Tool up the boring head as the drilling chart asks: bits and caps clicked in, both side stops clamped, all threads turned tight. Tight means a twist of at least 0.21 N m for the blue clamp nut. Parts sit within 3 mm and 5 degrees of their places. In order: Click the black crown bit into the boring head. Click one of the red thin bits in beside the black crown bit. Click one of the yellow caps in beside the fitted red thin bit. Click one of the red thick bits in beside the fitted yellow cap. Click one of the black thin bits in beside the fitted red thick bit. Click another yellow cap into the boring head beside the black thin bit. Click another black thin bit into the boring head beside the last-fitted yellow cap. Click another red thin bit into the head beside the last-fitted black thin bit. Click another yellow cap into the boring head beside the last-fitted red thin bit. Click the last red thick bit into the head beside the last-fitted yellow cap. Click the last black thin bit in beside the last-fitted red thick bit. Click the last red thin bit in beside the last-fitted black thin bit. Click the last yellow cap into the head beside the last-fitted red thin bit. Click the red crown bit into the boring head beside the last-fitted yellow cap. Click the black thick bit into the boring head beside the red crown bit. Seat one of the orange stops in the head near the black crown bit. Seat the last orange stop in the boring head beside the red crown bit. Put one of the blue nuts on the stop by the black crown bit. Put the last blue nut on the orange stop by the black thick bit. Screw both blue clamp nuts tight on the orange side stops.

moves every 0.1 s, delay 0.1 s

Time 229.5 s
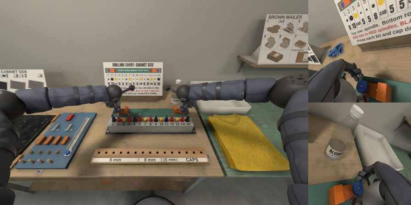C541 R547622371501600500556500583038t515520624i524573626m507573625r490540566l478539560e595543307 L439621370501600501571500430039t515480625i524426626m507426626r490460566l479461559e396551303

R501500500500450500500 L501501499499450501500
R500499500500452501500e523497481 L500501499499452500500
R500500500499457501500e513492487 L500501499499457500500e532507514
R501499502500465501500e504493495 L500501499499465500500e529497510
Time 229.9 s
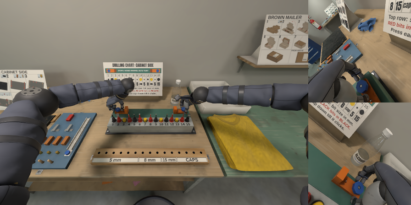C541 R547622370501600499485501599038t515520624i524573626m507573625r490540566l479539560e608543298 L439621370500600501600500496039t515480625i524426626m507426626r490460566l479461559e411556311

R501499502500470501500e506505496 L500500500499471500500e526492508
R501499501500472501500e510521496 L500500500500472500500e524493506
R501500500500471501500e511535496 L501500500500471500500e524497506
R500500500501469500500e507542499 L501499500500471500500
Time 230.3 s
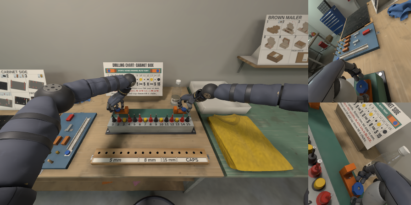C541 R547622371500600499441501581038t515520624i524573626m507573625r490540566l479539560e611545296 L440622370500600500590500543039t515480625i524426626m507426626r490460566l479461559e423555315

R500500500501473500500e503535501 L500499500500475500500
R500500500500485500500 L499500500500486500500
R500500500500495500500
hold
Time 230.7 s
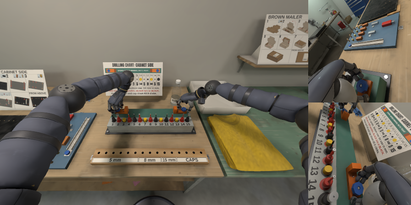C541 R547622371500600500417500555038t515520624i524573626m507573625r490540566l479539560e612558295 L440621370500600500571500570039t515480625i524426626m507426626r490460566l479461559e429556316

L500500499
hold
R500500500t500502500i500497500m500498500 Lt500497500i500503500m500504500
Rt500504500i500494500m500496500 Lt500494500i500506500m500506500
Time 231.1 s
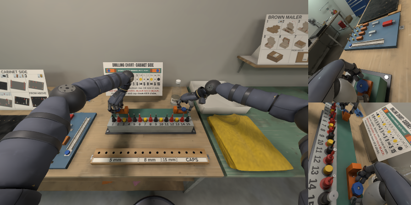C541 R547622371500600500416500555038t515520624i524573626m507573625r490540566l479539560e612558296 L440621370500600500571500570039t515480625i524426626m507426626r490460566l479461559e429557316

R500500500500501500500t500504500m500496500 L500501500m500506500
Rt500504500i500494500m500496500 L500501500500501500500t500495500i500506500m500506500
R500500500500501500500t500503500i500494499m500496500 Lt500495500i500506500m500506500
Rt500503500i500499499m500496500 L500499500500501500500t500499500i500501500m499502499
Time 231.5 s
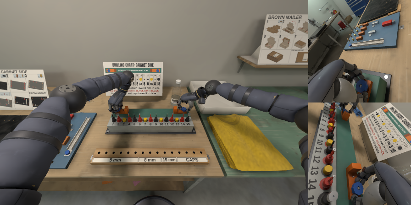C541 R547622371500600500417500556029t515524624i524568626m507569625r490540566l479539560e613558296 L440622370500600500571500570027t515475625i524432626m507433626r490460566l479461559e430557316

R500500500500501500500t500499500m500495500 Lt500494498i499503499m499504498r500500499
R501500500500502500500t500504499i499496499m500499499r500500499 L500500500500502500500t501487496i499505498m499507497r500500497l500499498
R501500499500504500500t501510498i499493499m499497499r500500497l500500498 L501500500500505500500t502482494i498508497m500509496l501500497
R501500499500514500500 L500499500500514500500r500500497l501499497
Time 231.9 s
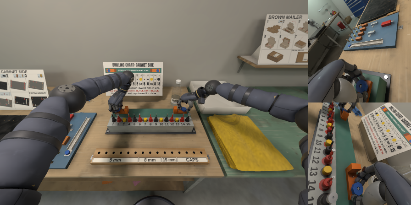C541 R547622371500600500418500557027t515525624i524567625m507566625r490540566l479539560e613557295 L440622370500600500573500569025t515474624i524434625m506434626r490460565l478461559e429557316

R500500499500525500500t501511498i499493499m500496499r500500497l501500497 L500499500500524500500t501483496i499509498m500509497r500500497l501499498
R500500499500531500500i499492498r500500497 L500499499500530500500t500484496r500500497l500500498e483484496
R500500499500532500500m500496498r500500497l501501497e499493501 L500499500500532499500t499489498i499506499m500507498r500500497l500500498
R499500500500533500500t503511497i498491498m500495498r500500497 L500499500500532499500r500500497l500500498
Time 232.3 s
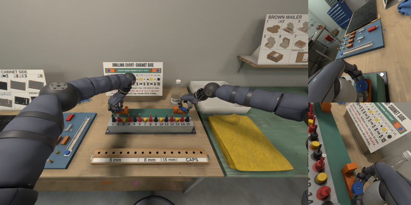C541 R547622371500600500439500579023t514528624i524566626m506566625r490540562l479539556e614553294 L440622370500600500590500543023t516473624i524434625m506434626r490460561l479460555e424553315

R500500500500535500500t504514496i498490497m500494497r500500497l500500498 L500499500500533500500l500499498
R500500500500539500500l500500498 L500499500500537500500t499488497r500499498l500499498
R500500500500544500500r500501497l500500498e482500516 L500500500500542500500
R499500500500548500500l500501498 L500500500501546500500
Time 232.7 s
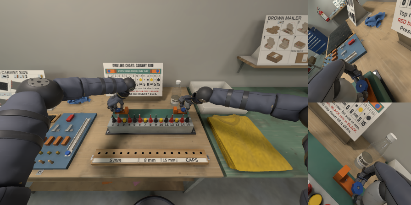C541 R547623371500600500486500599023t514528624i524566625m507565624r490540559l479540554e611554296 L439623370500600500600500494024t516473624i523434625m506434626r490460558l479459553e415548312

R499500500500551499500e467500525 L500499499500549500500r499499499l500499499e466487481
R499500501500552499500 L500499500500551500500t498488497
R500499501500553499500m499495499r499501499l500501499 L500500500500551500500r499499499e462494475
R500499500500553500500 L500499499500550499500t499486496i499507498m500508497r500499499
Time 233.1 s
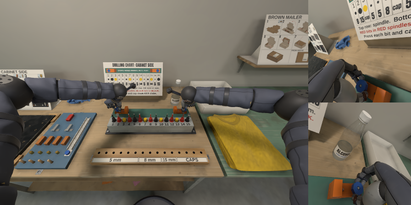C541 R547622371500600500555500583023t514527624i524565625m507565624r490541557l479541552e599553306 L440622370500600500571500430024t516473624i523434625m506434626r490458557l478458551e400542304

R500500500500553500500e458508519 L500500500500550499500t499484496i499508498m500509497e467500474
R500500500500550500500 L500500500500549500500t499484495m500510496r500499499
R500500500499547500500t505516496r500501499e461501513 L500500499500546500500e482496482
R500500500499542500500e463492511 L500500499500540499500e492496491
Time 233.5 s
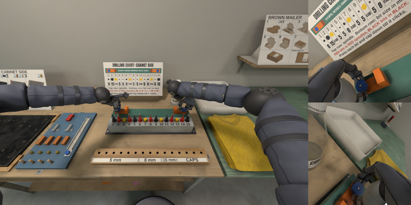C541 R548622371500600501597500522023t514527624i524565625m506564625r490542556l478542551e583557314 L440622370499600500505500400023t515472624i524434626m506434626r490457556l478458551e387542294

R500499500500536500500e468489508 L500499500500533499500e496496495
R500499500500531500500e474493505 L500499500500529499500e492510494
R501499501500530501500 L500499500500528499500e489527495
R501499501500531501500 L500499500500529499500t500489497i499505498m500508497e489537495
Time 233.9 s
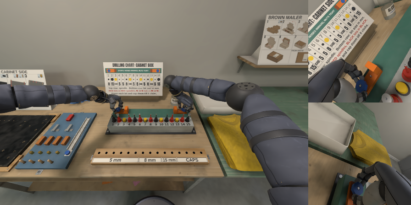C541 R547622370501600500593499464023t514527624i524565625m506564625r490543556l478542551e567555318 L440622370500600500450500413023t514473624i524435625m506434626r490457556l478458551e382546289

R501499501500532501500 L500499500500531500500e494539498
R501500500500524501500 L500499500500524500500
R501499500500512501500 L500499500500512500500
hold
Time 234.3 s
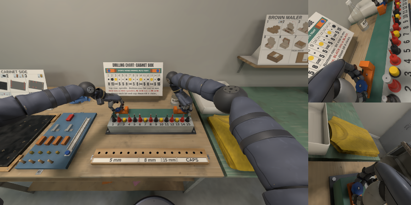C541 R547622370501600500574499433023t514527624i524565625m506565625r490543556l478542551e562559318 L440622370500600500423500436024t515473624i524434625m506434626r490457556l478458551e381556289

hold
Rt505515496m500496498 Lm500507498
R501500501500499501500t503507498i499496499m500498499 L500499500500499500500t499495499i500503500m500503499
R501500501500498501500t500499500i500501500m500501500 L500499500500498500500t500501500i500499500m500499500
R501500500500497501500t500498500i500502500m500502500 L500500500500497500500t500502500i500498500m500498500
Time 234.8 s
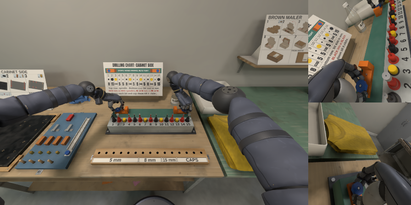C541 R547622371501600500573499431023t514527624i524565625m505565625r490543556l478542551e561559318 L440622370500600500422500438024t515473624i524434625m506434626r490457556l478458551e381557290

R501500500500495501500t500497500i500503500m500503500 L500500500500495500500t500503500i500497500m500497500
R500500501500485501500t500497500i500504500m500504500 L500500500500485500500t500503500i500496500m500496500
R500500500500474500500t501495500i500505500m500506500r500499502l500499502 L500500499500475500500t500504500i500495500m500495500r500502502l500501502
R500500499500468500500t501497500i500504500r500499503l500499503e520486497 L500499499500470500500r500501504
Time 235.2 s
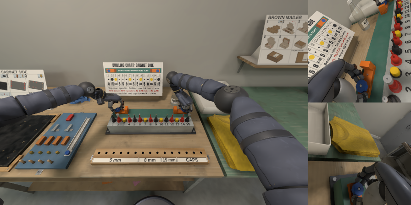C541 R547622371500600500580500440030t513523624i524569625m505568625r490543556l478542551e563558318 L440622370500600500430500429031t515476624i524431625m506430626r490457556l478458551e381555289

R500499499500467500500m501503500r500498507l501497504 L501499499500468501500r500503505l501502505
R500500500499467500500t501500500r500499506l501499505 L501500499500468500500r500501506l500501503
R500500500499465500500 L501500500500465500500l501502504
R500500500500460500500r500500502l500500503e527485492 L500500501500460500500r500499503
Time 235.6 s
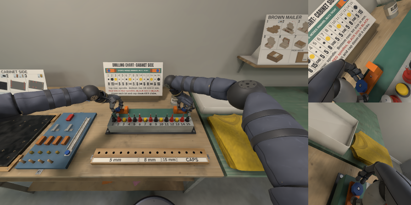C541 R547622371501600500600499490037t514520624i524573625m506573625r490540563l479539556e574551316 L439622370500600500474500404037t515479624i524427625m506427626r490460562l478460556e381550290

R500500500500456500500r500500502 L501499501500456500500r500500502l501501503
R500500500500452500500r500500502l500500502e533485487 L501499500500453500500r500500502
R500500500500450501500r500500502 L501500500500450501500r500500502
R500500499499448501500e539488480 L501500501500449501500
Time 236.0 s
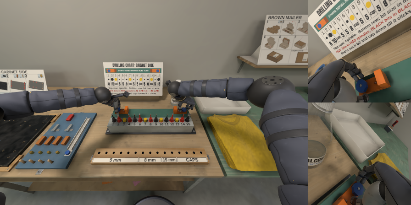C541 R547622371501600500584499555037t515520624i524573625m506573625r490540565l478539559e588545311 L440622370501600500538500407037t515479624i524427625m506427626r490460565l479461559e390551298

R501500499499448500500 L501501500499449500500l500500501
R500499500500448500500 L500500499499449500500
R500499500500449501500e535500476 L500501499499449500500e539508523
R501499500500451501500 L501501499499451500500
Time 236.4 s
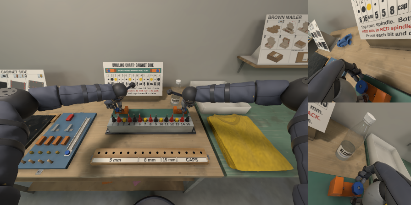C541 R547622371501600499531500595037t515520624i524573625m506573625r490540566l478539559e601543304 L439622370501600501586500449037t515479624i524427625m506427626r490460566l479461560e401553306

R501500500500454501500e518494484 L501500499499454500500
R501500501500460501500e508494492 L501501499499461500500e530508512
R500498502500467501500e504497496 L500501499499468500500e526500509
R501499502500472501500e502499498 L499501499499472500500e524494507
